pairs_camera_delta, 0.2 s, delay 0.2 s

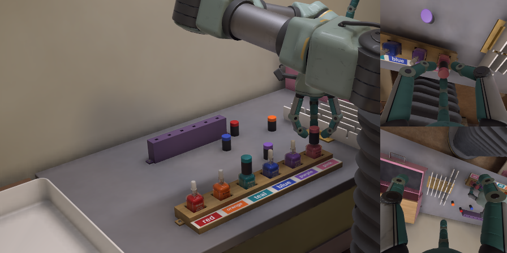R 435 -242 1247, 6 91 40, -91 22 -34, 142, tips 0 -82 147, 71 41 147, -71 41 147. L 276 7 1244, 7 91 40, 16 -41 90, 34, tips 0 25 146, 22 -12 146, -21 -12 146. Base. Camera 616, -6 -91 -41

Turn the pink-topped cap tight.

R: position x=+0 y=+0 z=+0 rotation rx=+0.1 ry=+0.0 rz=+0.0 | L: position x=+0 y=+0 z=+0 rotation rx=-3.1 ry=-45.3 rz=-19.8 grip=-1 thumb thumb_x=+0 thumb_y=+0 thumb_z=+0 index index_x=-1 index_y=+0 index_z=+0 middle middle_x=+0 middle_y=-1 middle_z=+0
